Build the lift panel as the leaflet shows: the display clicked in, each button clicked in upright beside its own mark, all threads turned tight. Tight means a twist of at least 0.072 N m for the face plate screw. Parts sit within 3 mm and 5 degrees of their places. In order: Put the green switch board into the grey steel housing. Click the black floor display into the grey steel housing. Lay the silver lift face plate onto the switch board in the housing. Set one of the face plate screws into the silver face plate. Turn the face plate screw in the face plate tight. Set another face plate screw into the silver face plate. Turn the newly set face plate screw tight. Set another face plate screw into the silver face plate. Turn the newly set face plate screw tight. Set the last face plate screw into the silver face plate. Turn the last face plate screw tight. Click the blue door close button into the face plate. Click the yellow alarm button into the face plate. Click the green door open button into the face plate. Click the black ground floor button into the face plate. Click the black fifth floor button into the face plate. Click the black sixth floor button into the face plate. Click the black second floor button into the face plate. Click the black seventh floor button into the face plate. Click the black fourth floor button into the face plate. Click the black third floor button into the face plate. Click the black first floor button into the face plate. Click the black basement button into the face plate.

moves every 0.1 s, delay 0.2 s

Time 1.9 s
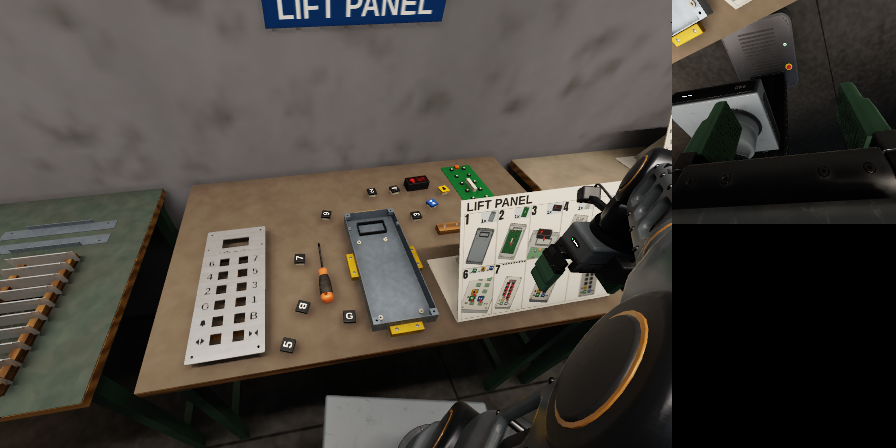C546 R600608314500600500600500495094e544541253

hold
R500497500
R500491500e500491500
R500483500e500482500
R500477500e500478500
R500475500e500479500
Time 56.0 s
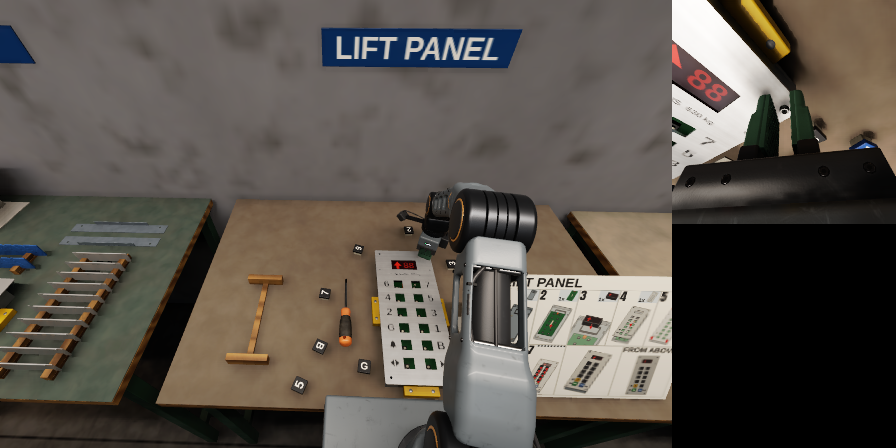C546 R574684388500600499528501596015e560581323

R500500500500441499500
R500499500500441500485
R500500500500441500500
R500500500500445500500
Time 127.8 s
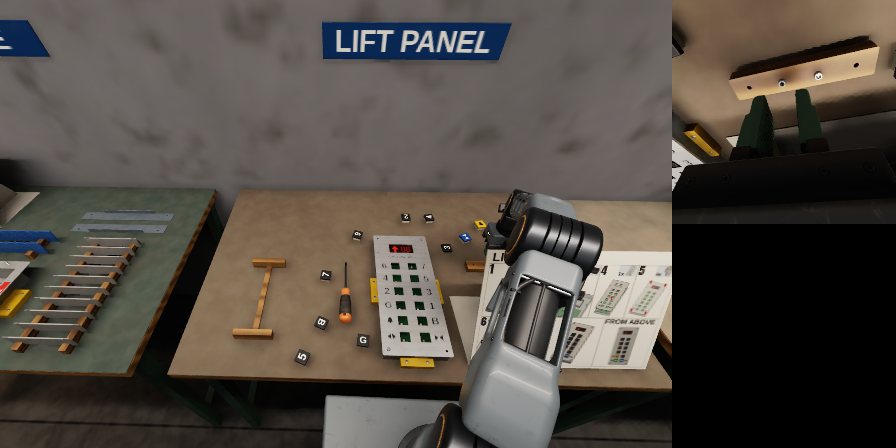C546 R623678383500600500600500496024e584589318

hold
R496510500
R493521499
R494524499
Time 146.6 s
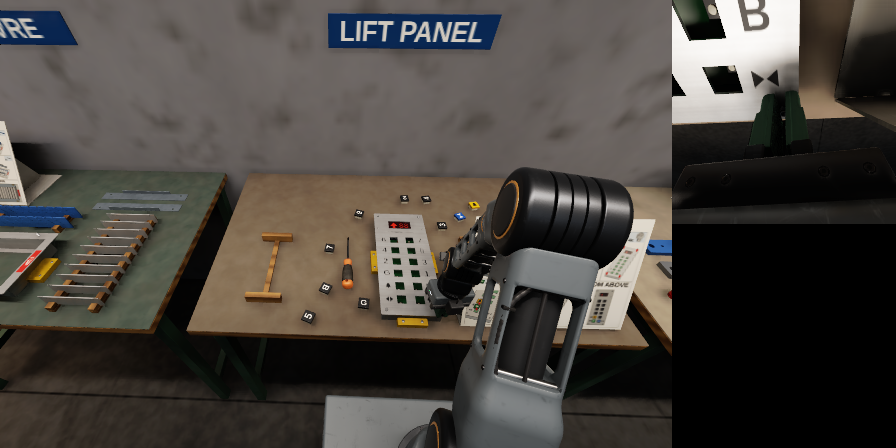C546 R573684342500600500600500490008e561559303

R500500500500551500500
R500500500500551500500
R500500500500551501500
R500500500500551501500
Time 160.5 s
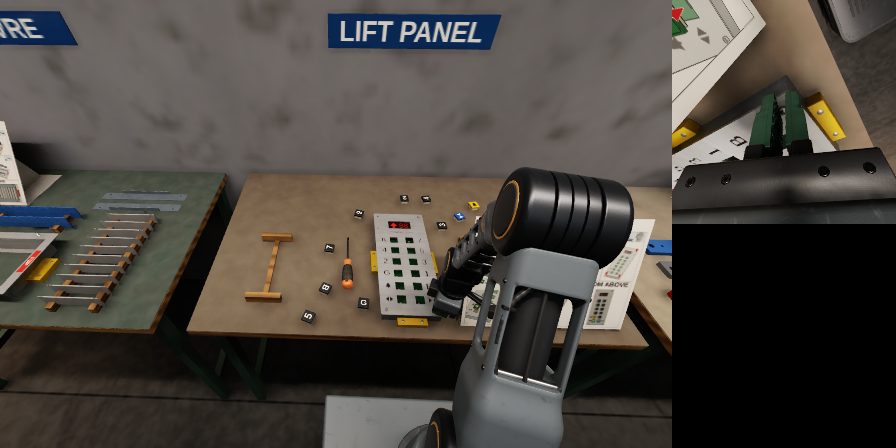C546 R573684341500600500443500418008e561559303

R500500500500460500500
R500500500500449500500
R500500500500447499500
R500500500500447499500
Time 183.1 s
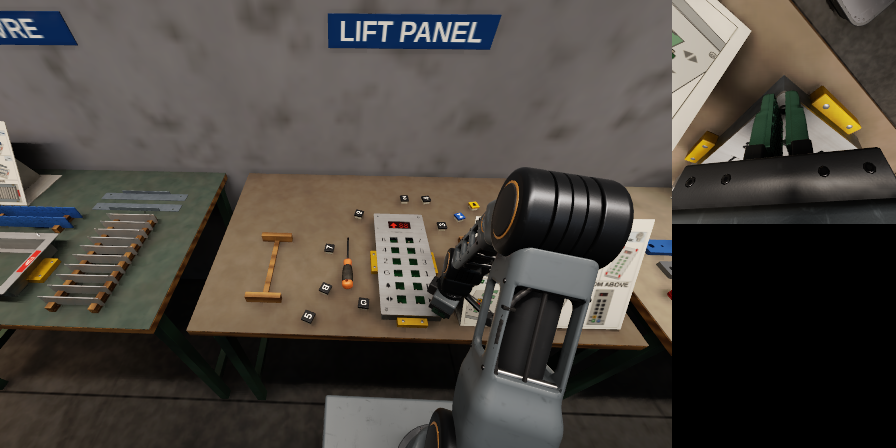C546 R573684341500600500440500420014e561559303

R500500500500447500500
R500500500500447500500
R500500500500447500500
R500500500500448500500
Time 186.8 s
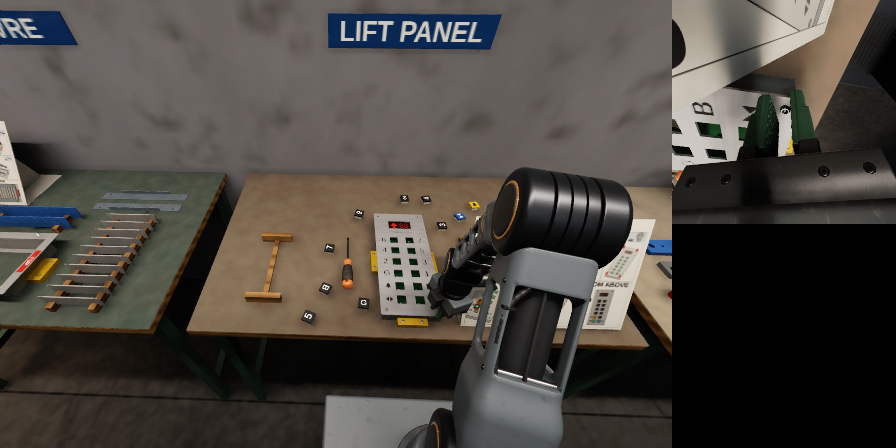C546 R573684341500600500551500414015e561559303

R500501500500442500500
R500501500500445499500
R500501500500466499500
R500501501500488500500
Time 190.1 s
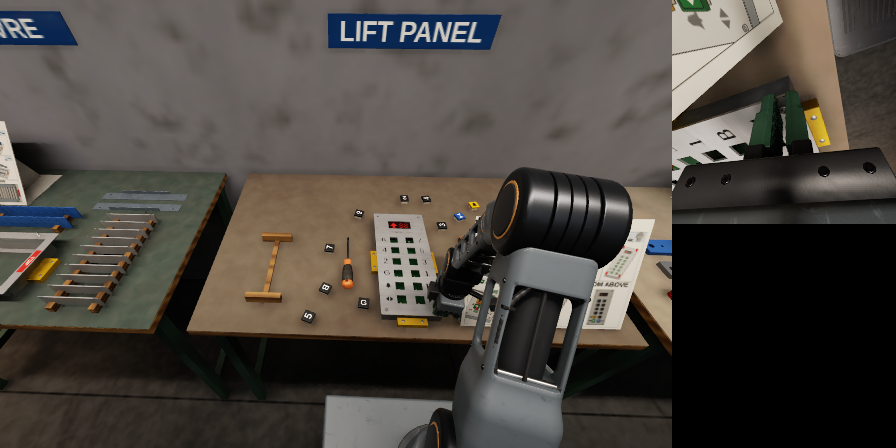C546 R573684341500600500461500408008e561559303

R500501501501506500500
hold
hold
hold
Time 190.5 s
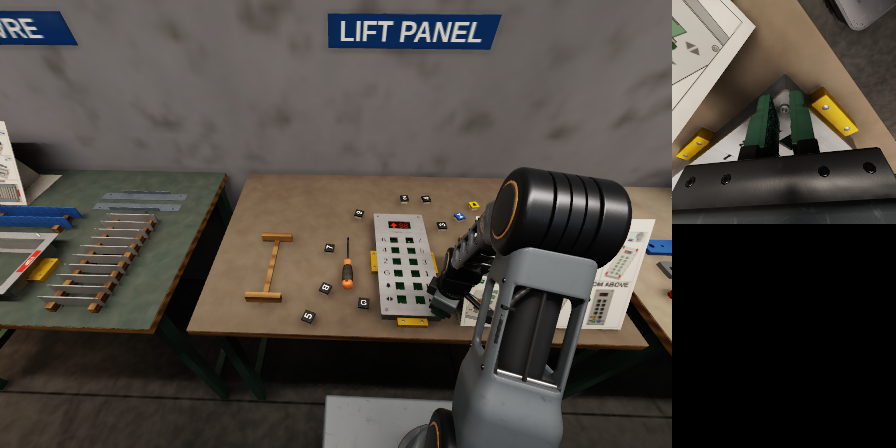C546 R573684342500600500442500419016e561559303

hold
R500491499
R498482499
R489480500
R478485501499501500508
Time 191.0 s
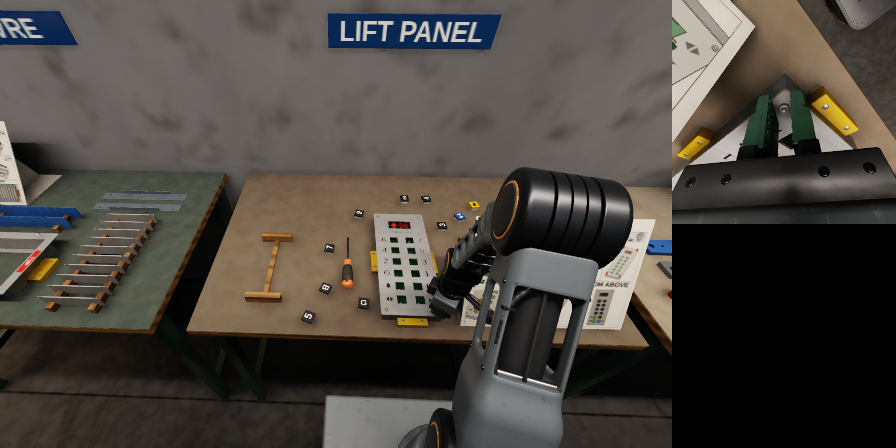C546 R573681341500600501442501419016e560557300

R474492502
R477497501
R486500500
hold
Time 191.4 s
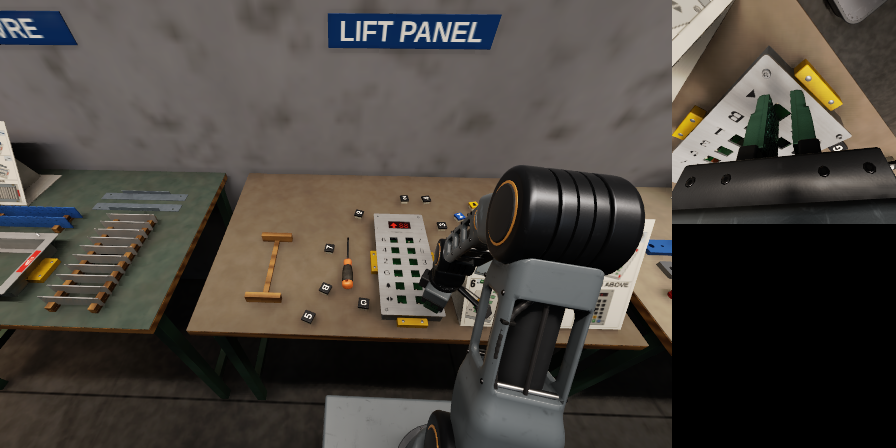C546 R564676342501600500441500419016e555554298

hold
hold
hold
hold
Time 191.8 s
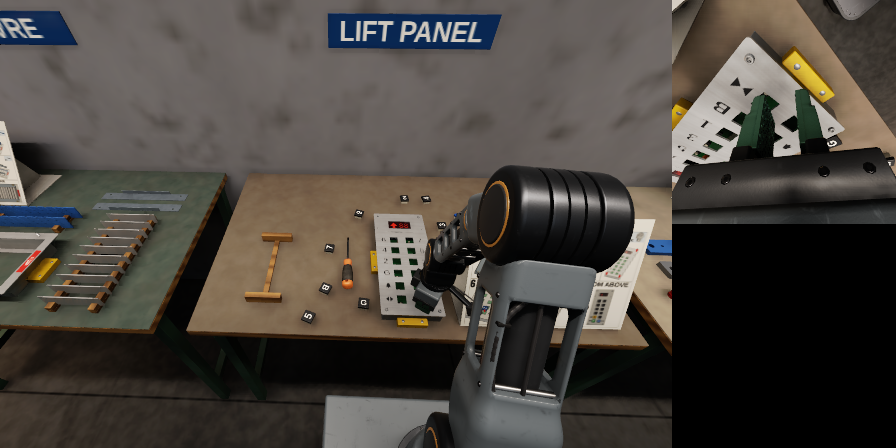C546 R562676342500600500441500419024e554554298

B504500500
B515500499
B529500499
R500501503 B542500498
B552500498
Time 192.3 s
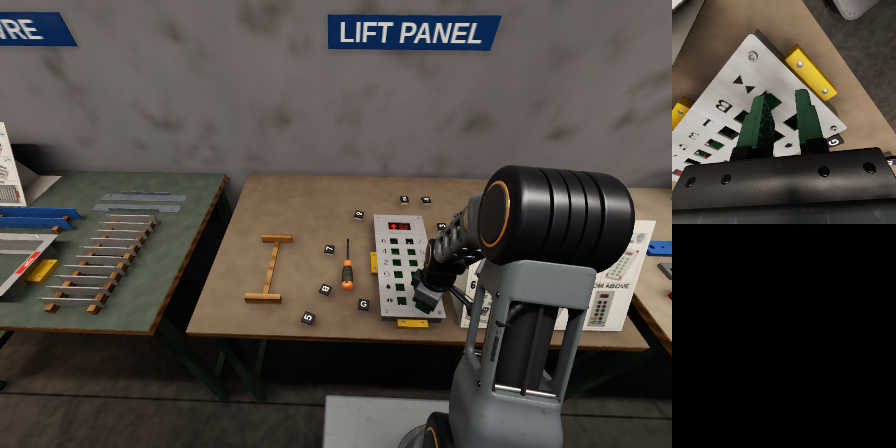C546 R562676342500600500441500419024e554554301

B557500497
B555500497
B549500497
B538500498
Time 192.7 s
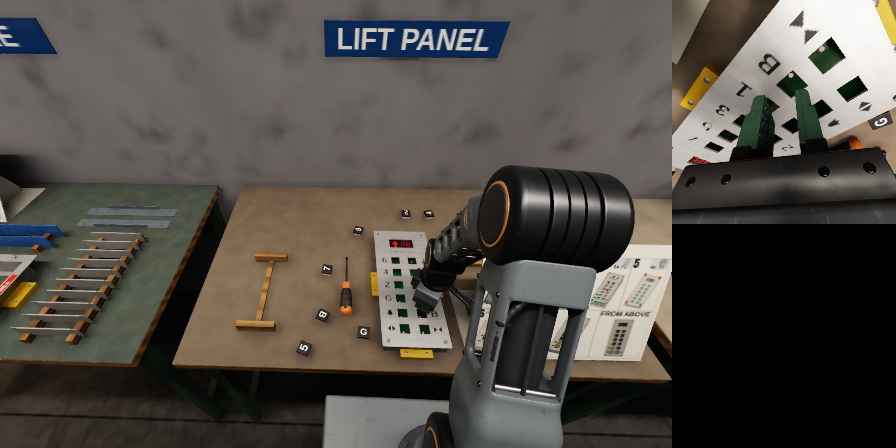C546 R562676342500600500441500419024e554554301

B525500499
hold
hold
hold
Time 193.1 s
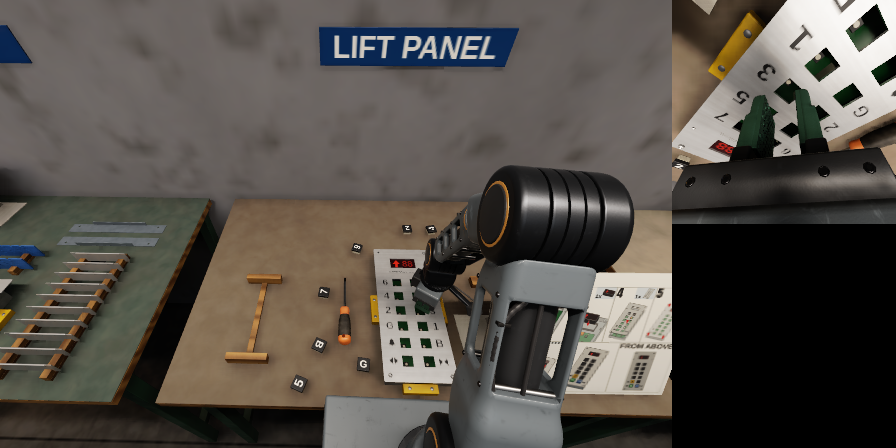C546 R562676342500600500441500419024e554554297

hold
R501500501500499500500
R509500503500492500500
R519501507500483500500
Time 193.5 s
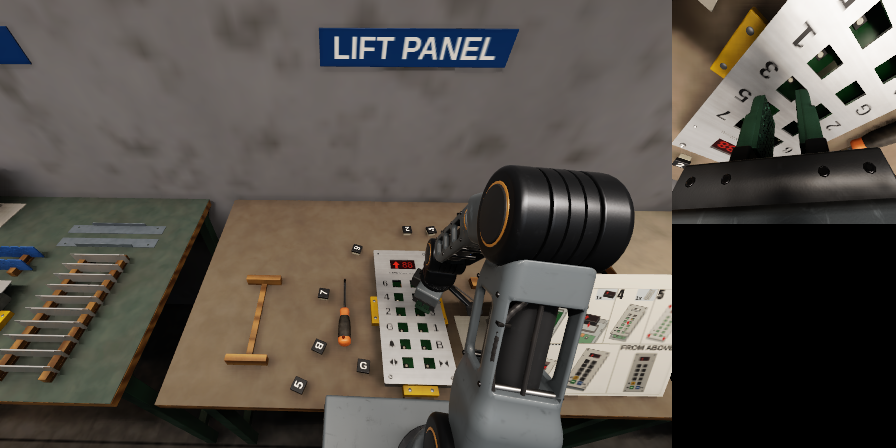C546 R562676342500600500442500419024e554554298

R534502513500470500500
R546501517500459500500
R553502519500452499500
R555502520500450499500
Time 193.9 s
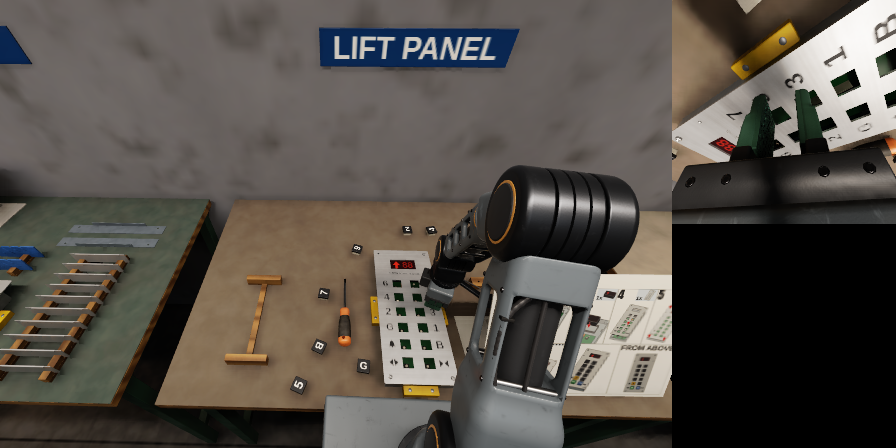C546 R573677346500600500472500404024e561557301

R556502520500450499500
R556502520500450499500
R556502521500449499500
R556502521500449500500
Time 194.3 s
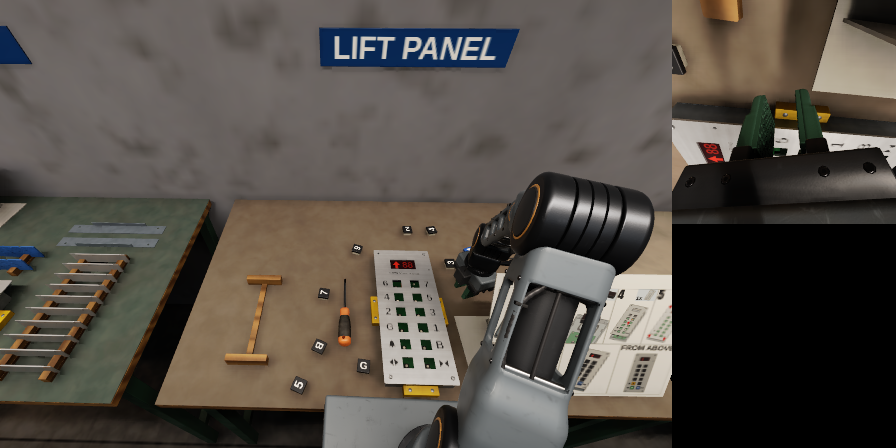C546 R597678355500600500545500411024e573564305

R555502520500451500500
R550502519500454499500
R539501515500464499500
R525501509500476499500
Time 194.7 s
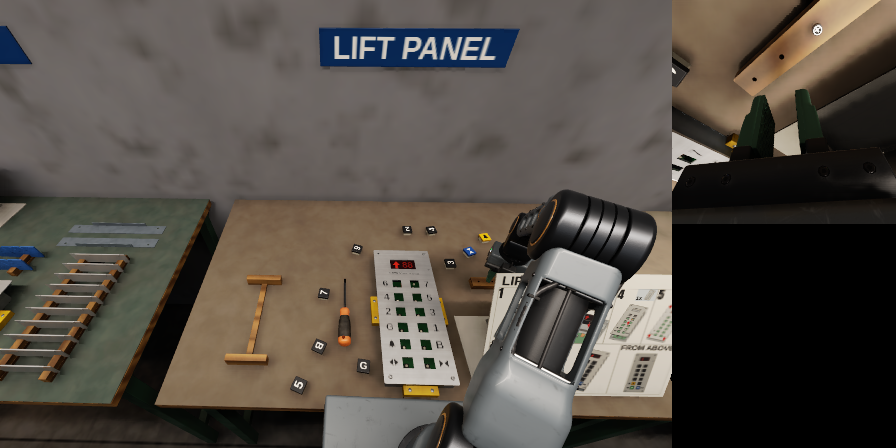C546 R621679363499600500593501465024e584576310

R512500504500488499500
hold
hold
hold
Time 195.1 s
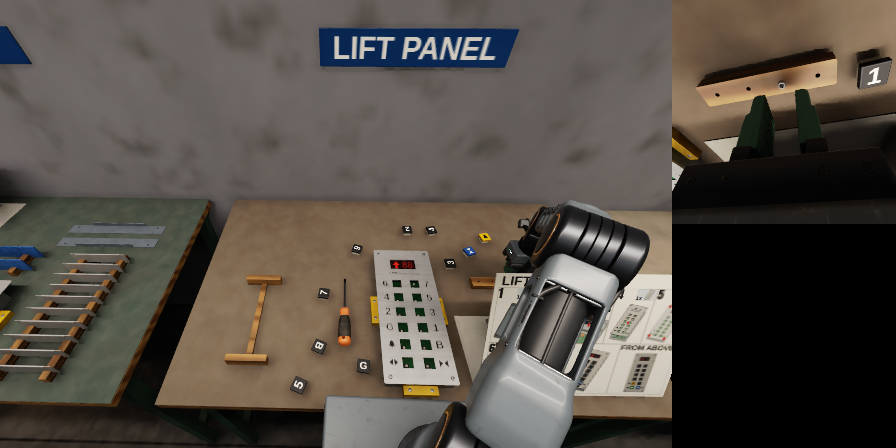C546 R630679367500600500600500495024e588581311

R498511502501499500500
R496521503
R497523502
R499517500
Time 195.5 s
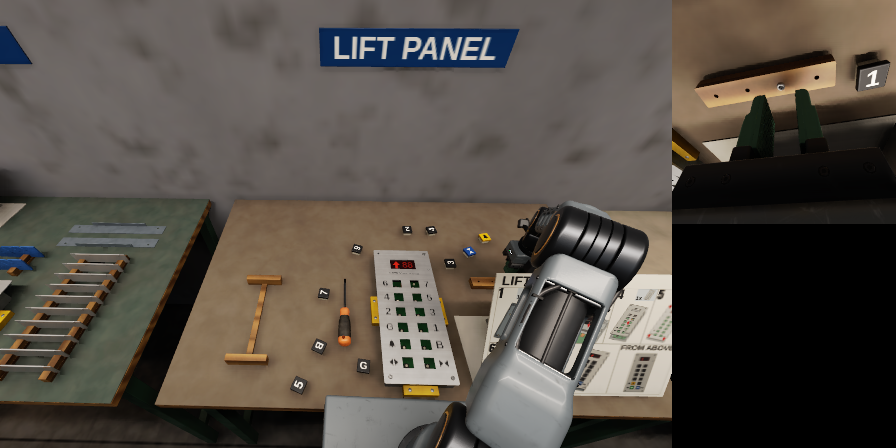C546 R630682367500600501600500496024e588583312

R500511500
R500507500
hold
hold
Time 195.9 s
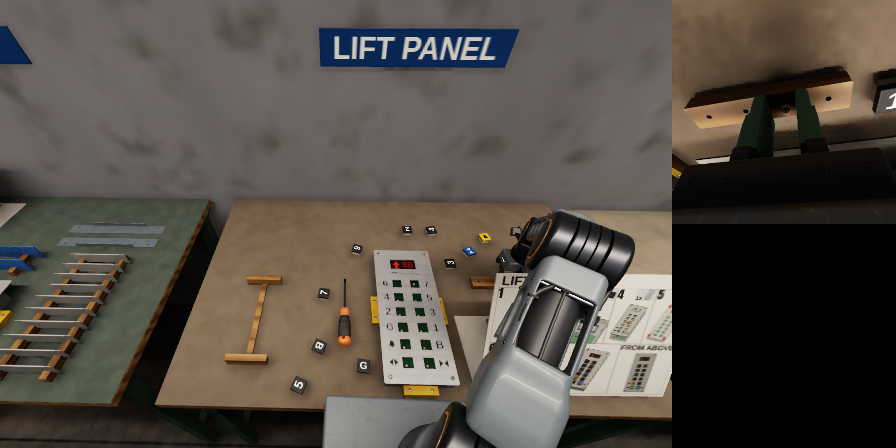C546 R629689367500600501600500496024e589587313

hold
R501500500500500500476
hold
R500500500
hold
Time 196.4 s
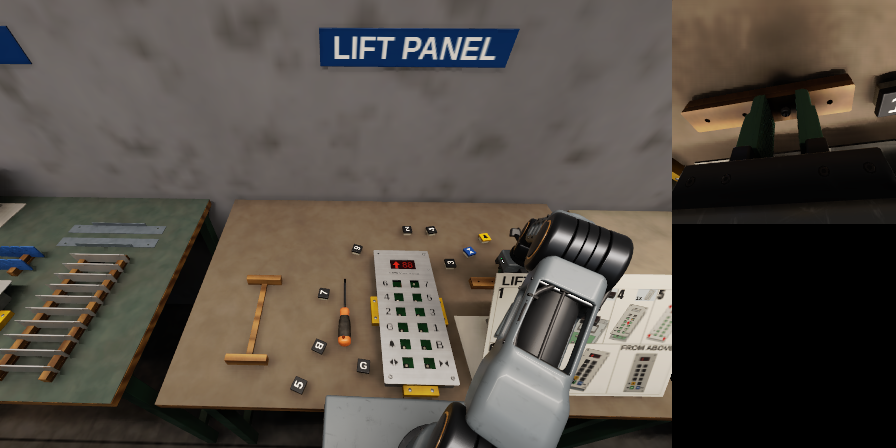C546 R629689367500600501600500496023e589587313

hold
hold
R500494500
R500483500
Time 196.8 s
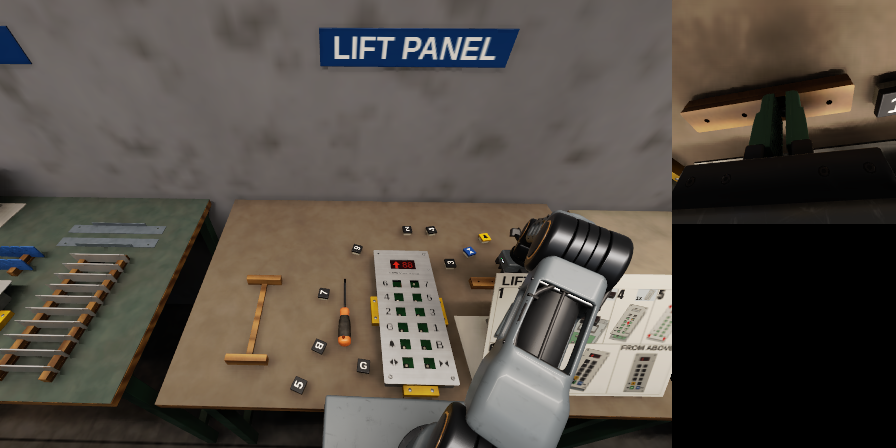C546 R629689367500600501600500496008e589587313

R494475501500494500500
R484472503500485500500
R471478507500473500500
R458489511499461500500
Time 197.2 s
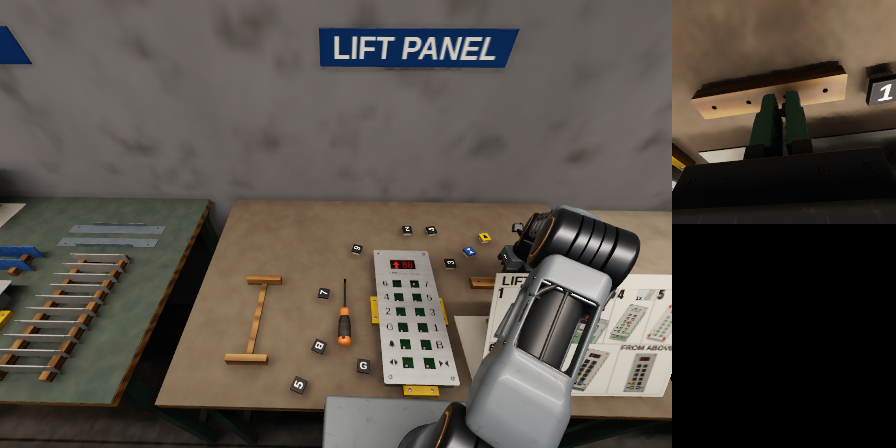C546 R627681368500600501600500502008e586580311

R450498513499453500500
R447501514500450500500
R447501513500450500500
R446501513500449500500
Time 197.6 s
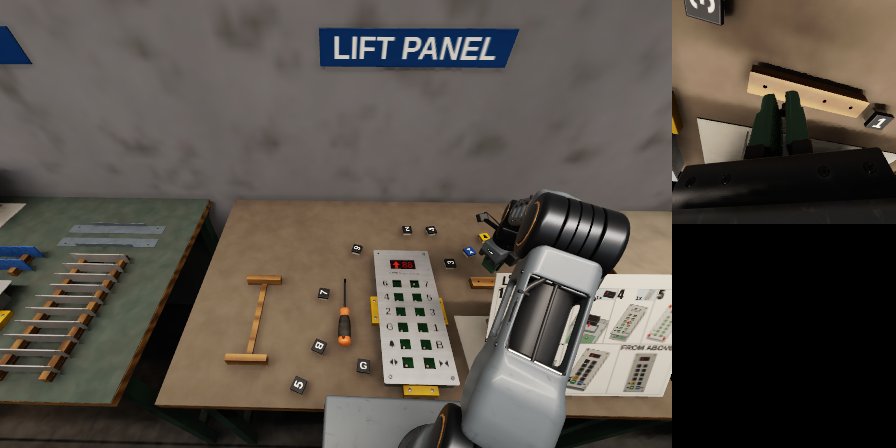C546 R609677373500600500581500559008e576575313

R447502513500450500500
R447502513500450500500
R448501513500450501500
R448501513500450501500
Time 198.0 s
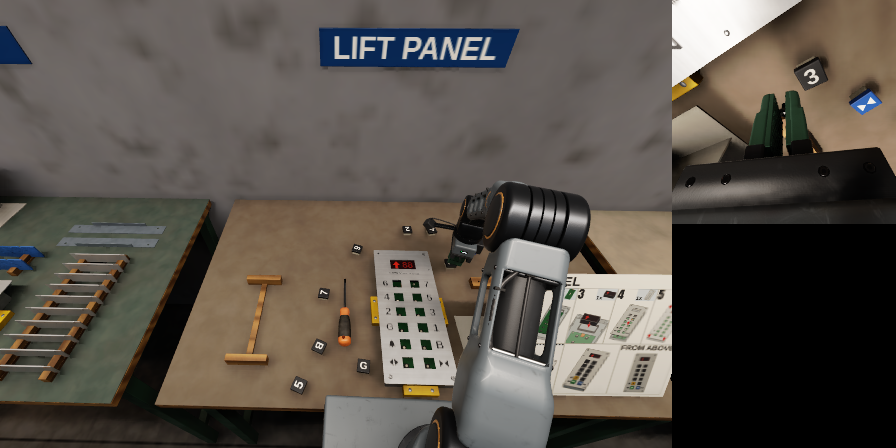C546 R585678379500600500516500599008e564573317

R447502513500450500500
R446502513500449500500
R448501513500450500500
R448501513500450500500
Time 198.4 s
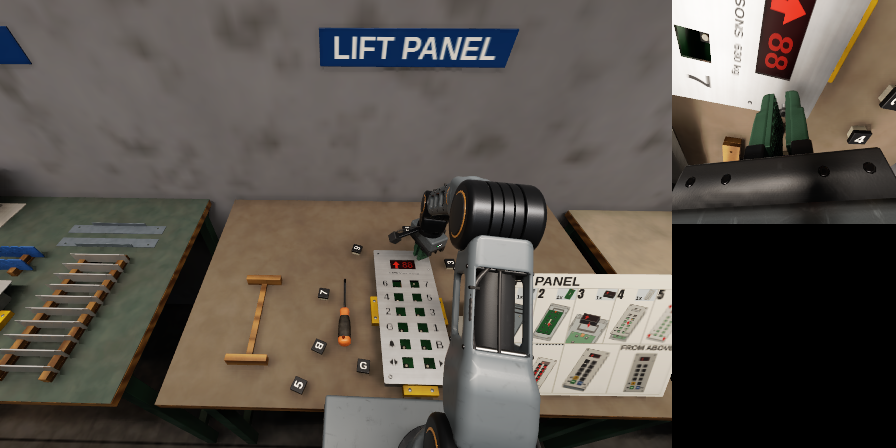C546 R562679385500600500443500582008e553575320

R455501511500457500500
R468501508500470501500
R483500505500483501500
R493500502500492501500
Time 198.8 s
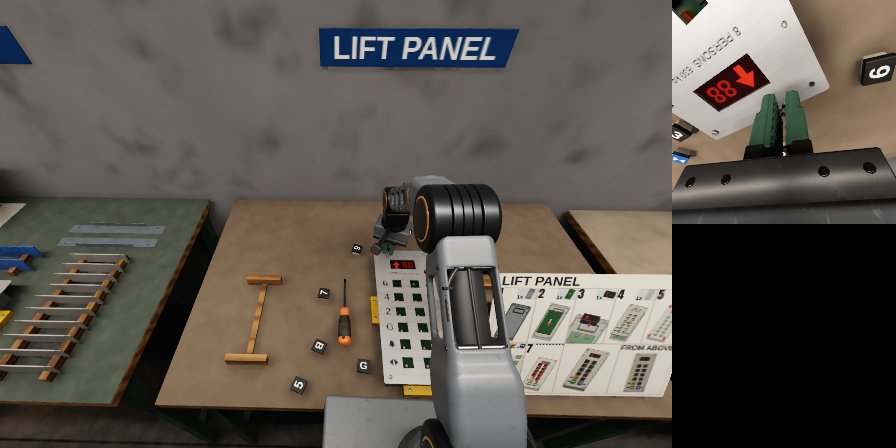C546 R542679390501600499404501528008e544578322

hold
hold
hold
hold
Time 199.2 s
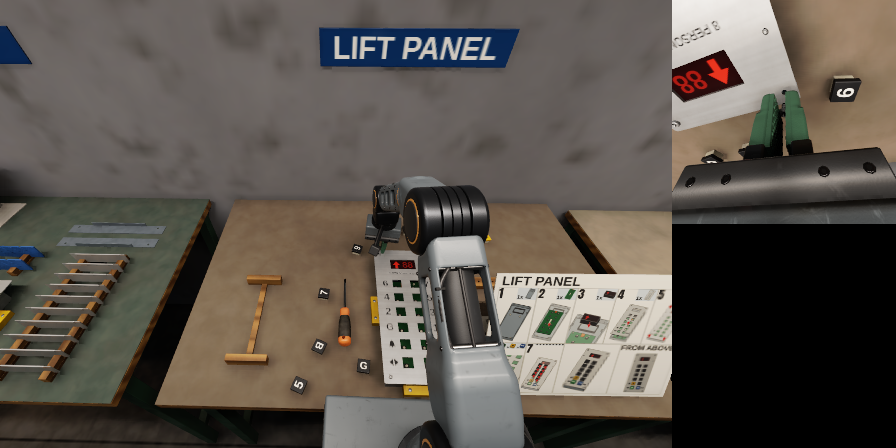C546 R539679391500600499402500517008e543579323

R499505498
R498509496
R499510497
R500509500
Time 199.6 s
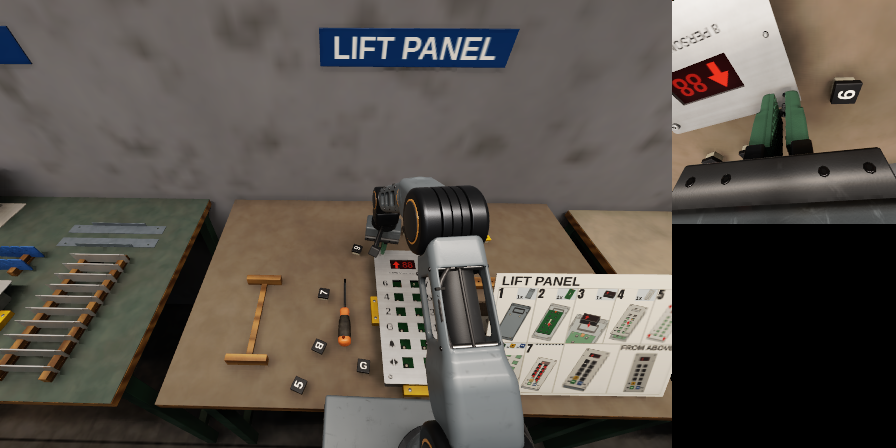C546 R538681390500600499402500518008e542579323

R500507500
R500505500
hold
hold
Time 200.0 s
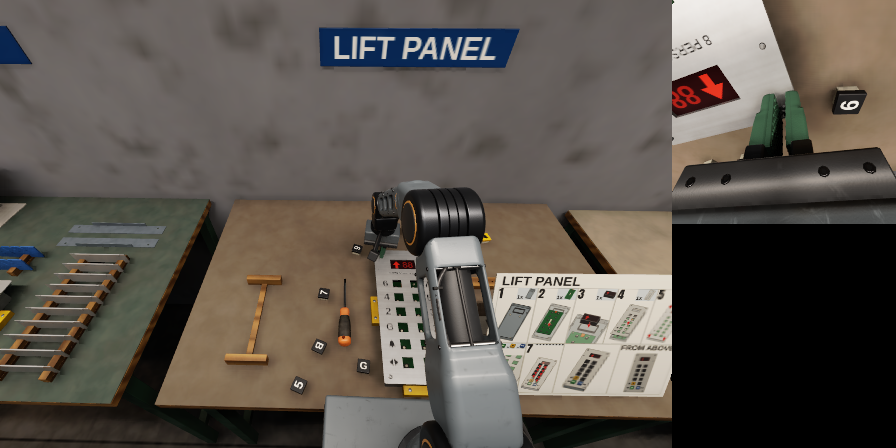C546 R538684390500600499402500518008e542581324

R500501500500525500500
R500501500500550500500
R500501500500558500500
R500501500500559500500
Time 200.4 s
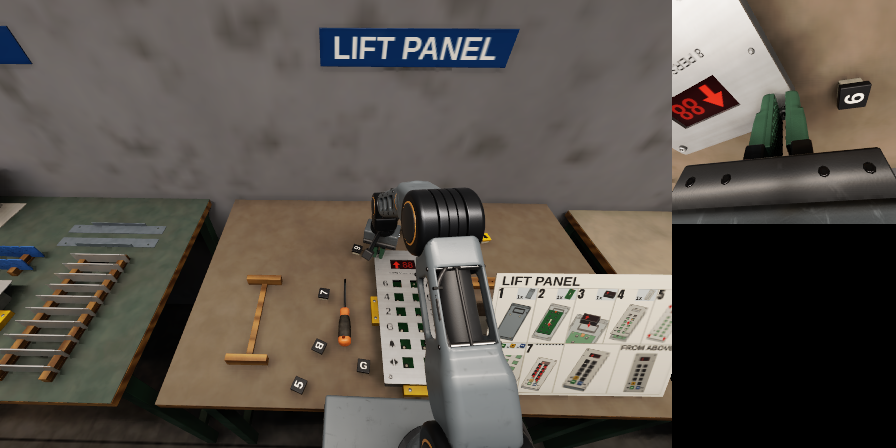C546 R538684390499600500414500551008e542581324

R500501500500559500500
R500501500500559500500
R500501500500558500500
R501501500500559501500
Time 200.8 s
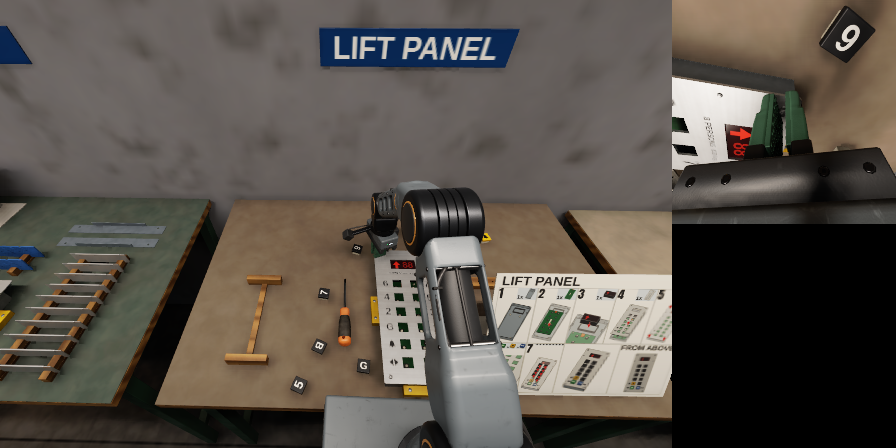C546 R538684390500600500485500599008e542581324

R501501500500558501500
R501501500499558500500
R501501500499558500500
R501501499500558501500
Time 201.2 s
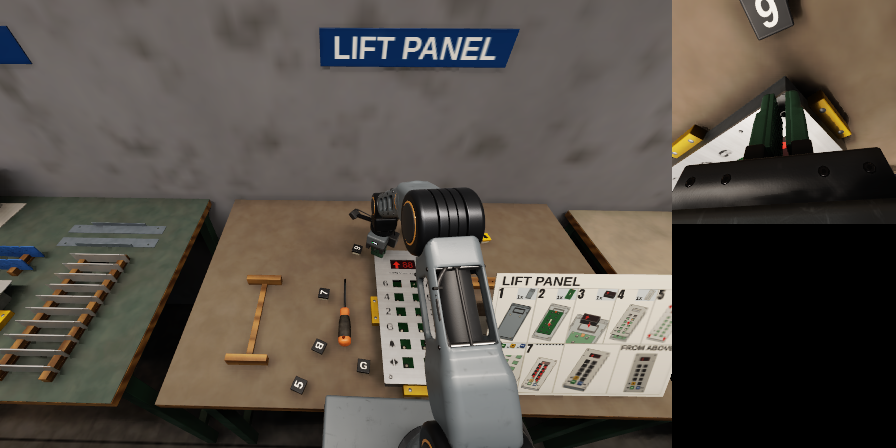C546 R538684390500600500568500574008e542581324

R501501499500558501500
R501501499499559500500
R501501499499558500500
R501501499500558501500
